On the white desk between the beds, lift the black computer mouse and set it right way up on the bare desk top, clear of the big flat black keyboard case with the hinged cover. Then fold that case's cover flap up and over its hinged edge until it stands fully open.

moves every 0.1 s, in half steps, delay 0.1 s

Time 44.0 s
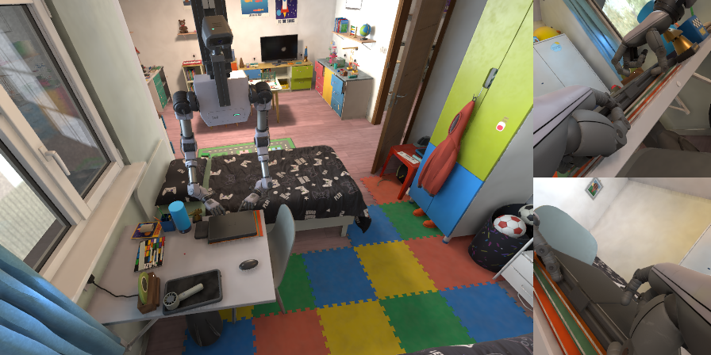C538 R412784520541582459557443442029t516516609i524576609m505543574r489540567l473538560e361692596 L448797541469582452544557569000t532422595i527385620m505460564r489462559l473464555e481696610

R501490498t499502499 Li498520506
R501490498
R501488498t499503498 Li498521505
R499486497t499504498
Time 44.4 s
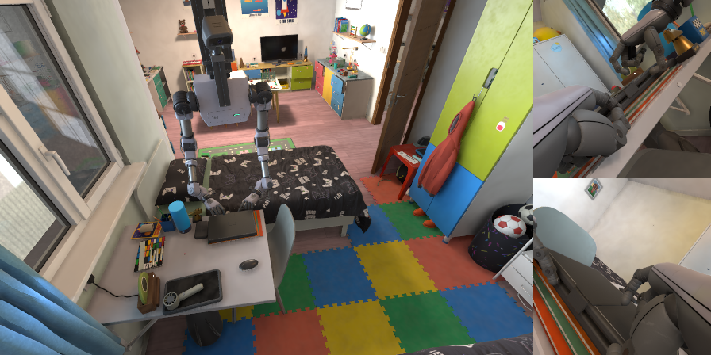C538 R412782520541582459557442442030t516514610i524576609m505543574r489540567l473538560e361692597 L448796541469582452544557569000t532422595i527386620m505460564r489462559l473464555e481696610

R499484496 Li498521505
R500480494
R502472494498500499500 Li498521505
R502468492t499503499 Li498522506
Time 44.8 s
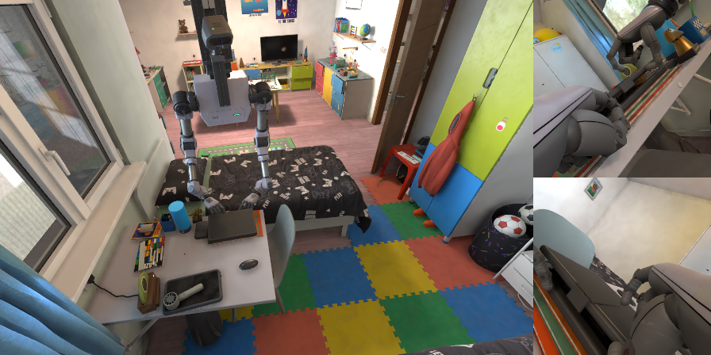C538 R412779519541582459557442442029t515516608i524576609m505543574r489540567l473538560e360691599 L447796541469582452544557569000t532422595i527387620m505460564r489462559l473464555e481696610

R501462490498500499500
R502458486499500497500 L504510501i498523506
R503456484497500497500
R504456482 L503510503i498523505
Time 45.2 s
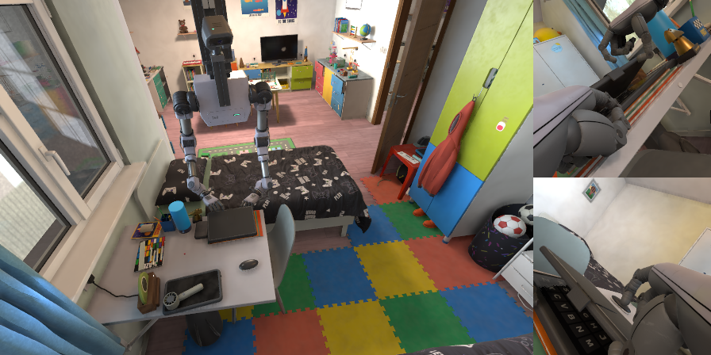C538 R412771518541581458557441442028t516516608i524576609m505543574r489540567l473538560e359689604 L447796541469582452544557569000t532422595i527388621m505460564r489462559l473464555e481696610

R504464482 Li498523505
L503512503i498523505
Li498523505
hold
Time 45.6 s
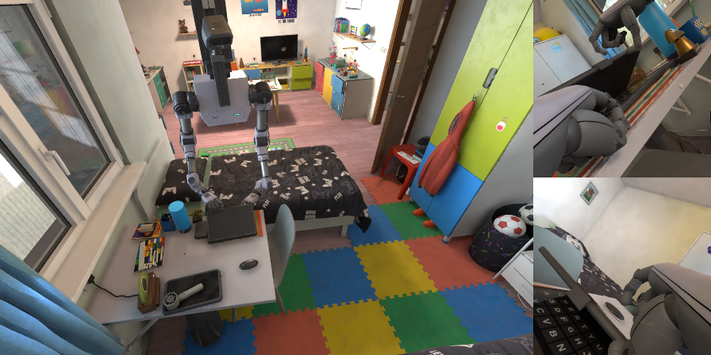C538 R412765515542580458556440443028t516517608i524576609m505543574r489540567l473538560e359688606 L447796541469582452544557569000t532422595i527389621m505460564r489462559l473464555e480696610

hold
R502494494 L503506505
R502490492498500499500t498502500 L504498508i498524505
R503488490 L503492509
R502486492499500497500 L499482502i501495499
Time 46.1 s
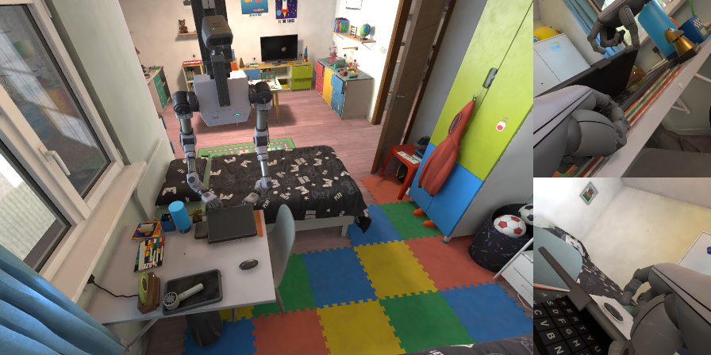C538 R412763514542580457556440443028t515517608i524576609m505543574r489540567l473538560e359688606 L448796541470583453545556570000t532422595i525406625m505460564r489462559l473464555e480696613

R501486492t500502500 L501482490i502485498
R500488494 L504488480i502484497
R501488492498498499500t501501500 L504494474i501489497
R501486492 L503502478i501493497
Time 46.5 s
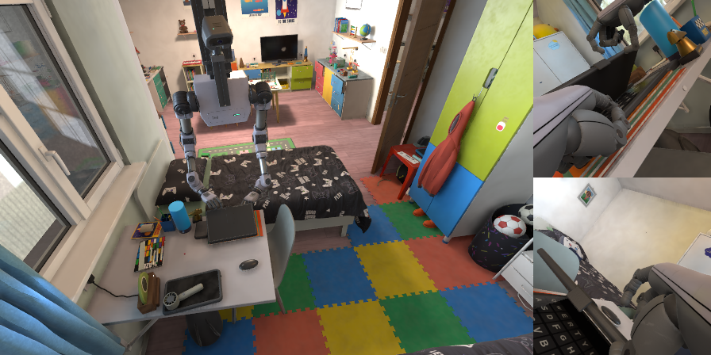C538 R413761513543579457555439443028t514517608i524576609m505543574r489540567l473538560e358687607 L448792540471584454545554571000t532422595i526397624m505460564r489462559l473464555e477695617

R501486490498500499500 L502510486
R502486492 L502514492
R504482489499500497500 L501516498
R504474482497500497500 L501516498i500501501
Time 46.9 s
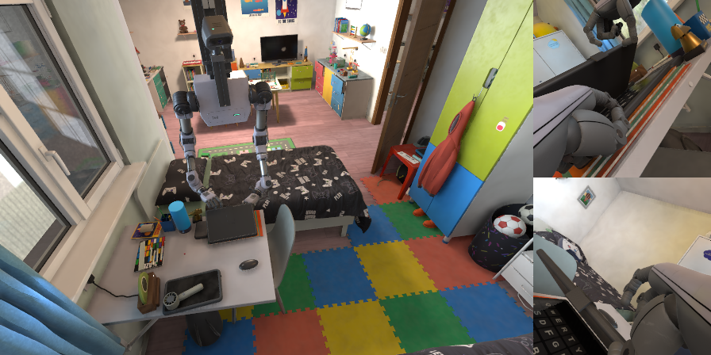C538 R413758511544578456555438444029t515516609i524576609m505543574r489540567l473538560e358687607 L449794537471584454545554571000t532422595i526390621m505460564r489462559l473464555e478696613

R503466471497500497500 L500512500i500502501
R505460466497500497500 Li500503502
R504460461495500496500t500502499
R507462458 Li499506503
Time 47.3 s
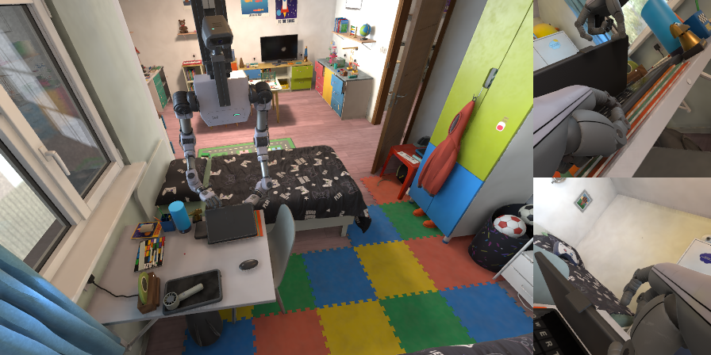C538 R414751506546576454554436446029t516516609i524576609m505543574r489540567l473538560e358688606 L449795537470583453545555570000t532422595i527385619m505460564r489462559l473464555e480696610

R508474454501500503500
R510484449505500506500 Li499507503
R509490444508500509500 Li499508503
R511488440510500509500t500502500 Li499509504
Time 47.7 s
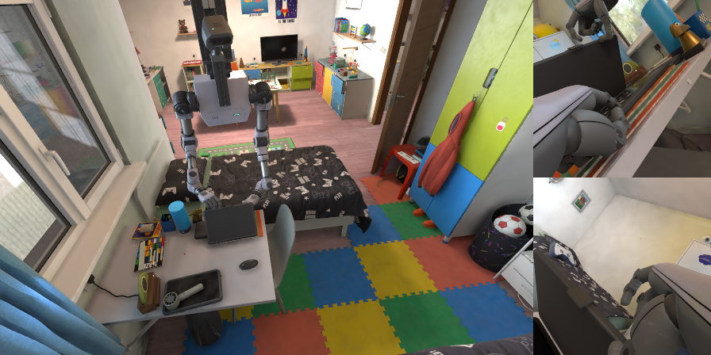C538 R416745497545577455554436445028t516517608i524576609m505543574r489540567l473538560e362690602 L449795537470583453545555570000t532422595i527385619m505460564r489462559l473464555e480696610

R514488435513502512500 Li499510504
R515490427515502517500 Li499510504
R517496419520500523500
R516502415525500527500t499502500 Li499511504
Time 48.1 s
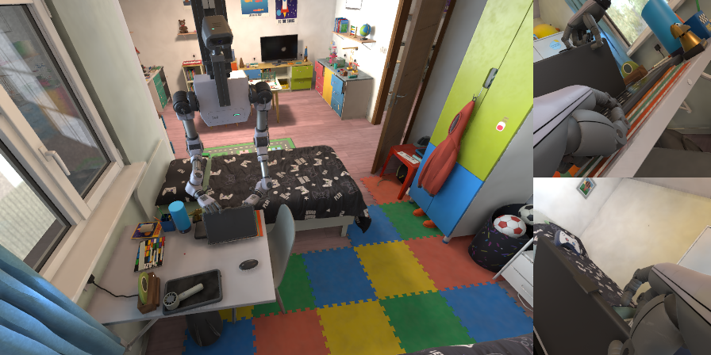C538 R418743483538584462559446440028t516517608i524576609m505543574r489540567l473538560e373695592 L449795537470583453544556570000t532422595i527386620m505460564r489462559l473464555e480696610

R517506413527502527500
R516510411527502527500 Li499512504
R518520411527500527500t498503499 Li499512504
R516530415525500527500 Li499513504
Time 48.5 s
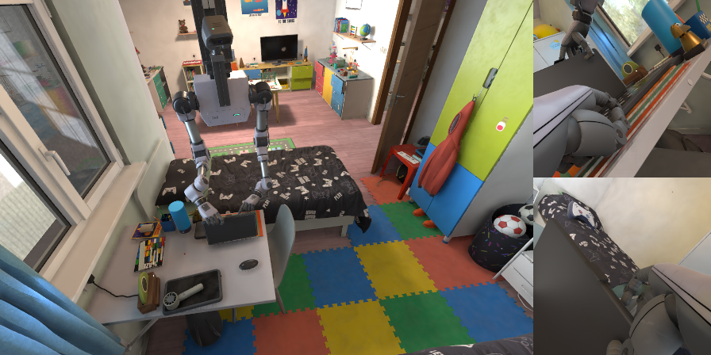C538 R421745465521596480567471432029t518516608i524576609m505544574r489540567l473538560e387698570 L449795536470583453544556570000t532422595i527387620m505460564r489462559l473464555e480696610

R515538425520500523500 Li499514504
R511542438517498520500t495504499 Li499514504
R508540456512498516500 Li499514504
R504532474507498511500t494505500m500496498 Li499514504
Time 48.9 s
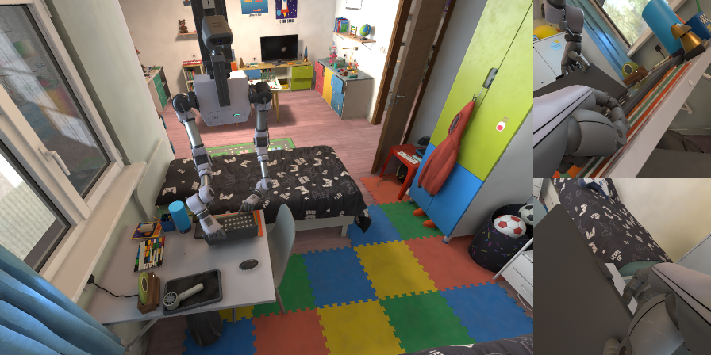C538 R424750449505600497570495429030t521516608i524576609m505546576r489540567l473538560e395693545 L448795536470583453544556570000t532422595i527388621m505460564r489462559l473464555e480696610

R501522490m500495497 Li499514504
Rt491506499m500495496
Rt492507499 Li499515504
Rt492507499m500496495
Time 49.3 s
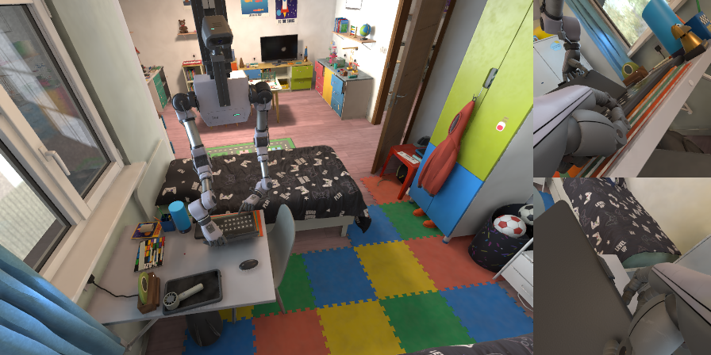C538 R425753444500600501570501429030t520515608i524576609m505545577r489540567l473538560e397690538 L448795536470583453544556570000t532422595i527389621m505460564r489462559l473464555e480696610

R498510508t491508499m500495494
R499500504
R499486497t490509498m500496494 L501508504
R500470485m500498497 L501500504
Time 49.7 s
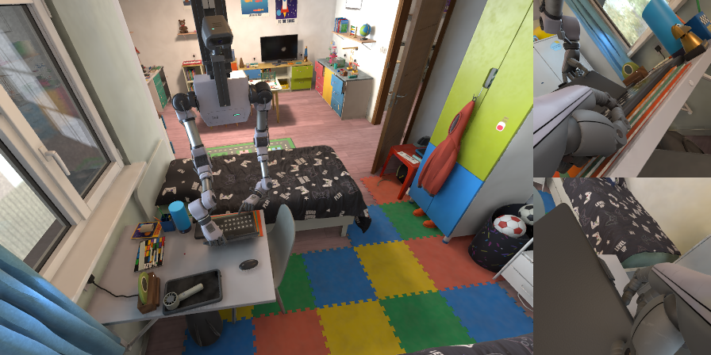C538 R424752444499600501570501429024t512519608i524576609m505541572r489540567l473538560e397690538 L448795536470583453544556570000t532422595i527389621m505460564r489462559l473464555e480696610

R503454470t496503499m500501501 L501488504
R505450464m500502503 L500478515i498515504
R505452472t503499501m500503503 L501472530i499510503
R496450507t506495502 L506464552i499506502
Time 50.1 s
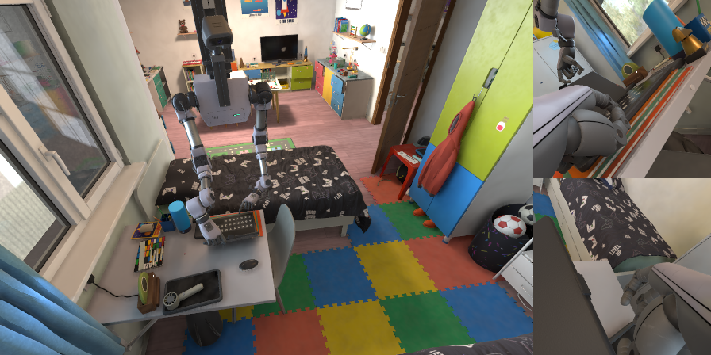C538 R425743438500600500570500429021t508523607i524576609m505542573r489540567l473538560e398688534 L448791538471584454545555571000t532422595i525402624m505460564r489462559l473464555e478695615

R483448541t506494501 L517460566i501492498
R476454568t504495501 L523462574i501490498
R473464573 L524466562i501489497
R472474569 L524474543i501493498
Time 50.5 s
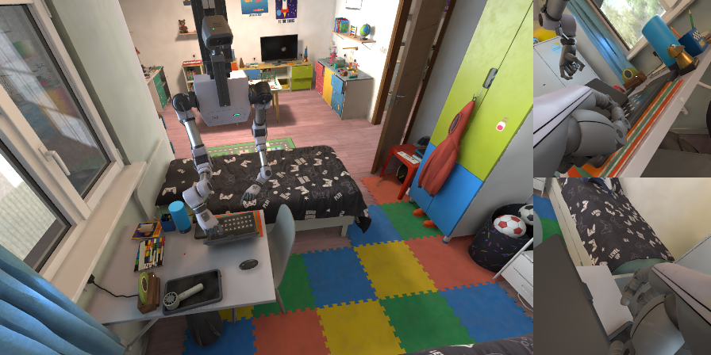C538 R422732447500600500570500429028t515517608i524576609m505544574r489540567l473538560e397691540 L452783551471584454545554571000t532422595i526396623m505460564r489462559l473464555e476689631

R476486557 L519484525
R485494533 L512492510i500498499
hold
R500500500
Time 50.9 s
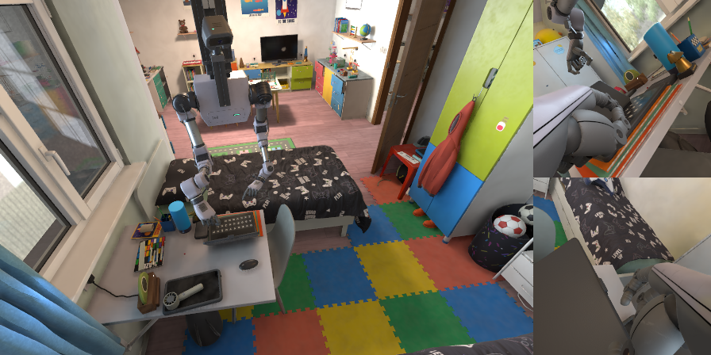C538 R418730457500600500570500429029t516516609i524576609m505544574r489540567l473538560e395694551 L455780556471584454545554571000t532422595i526390622m505460564r489462559l473464555e479686638

hold
hold
hold
hold
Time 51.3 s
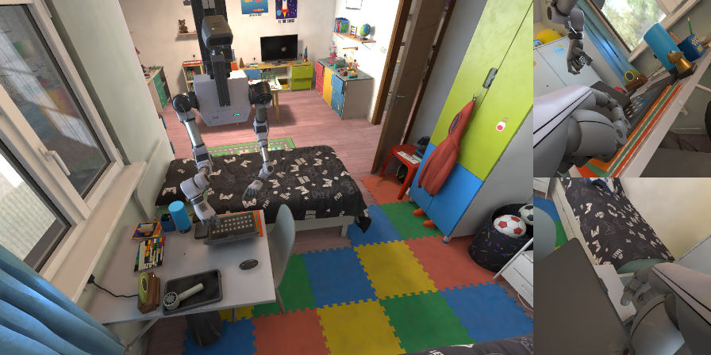C538 R418730457500600500570500429029t516516609i524576609m505544574r489540567l473538560e395694551 L455780556471584454545554571000t532422595i526390621m505460564r489462559l473464555e479686638

hold
hold
hold
hold
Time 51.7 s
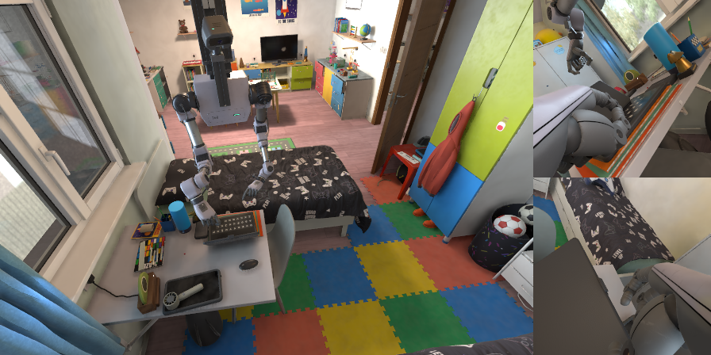C538 R418730457500600500570500429029t516516609i524576609m505544574r489540567l473538560e395694551 L455780556471584454545554571000t532422595i526390621m505460564r489462559l473464555e479686638

done
